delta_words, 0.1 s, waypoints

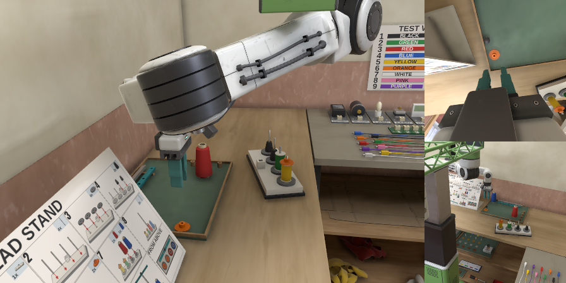R -97 399 751, 0 100 0, 20 0 98, 26. Base. Camera 548, -2 38 93, 100 4 0

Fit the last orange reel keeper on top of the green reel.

R left 2 down 6 near 1 tipaway 0 B500500500
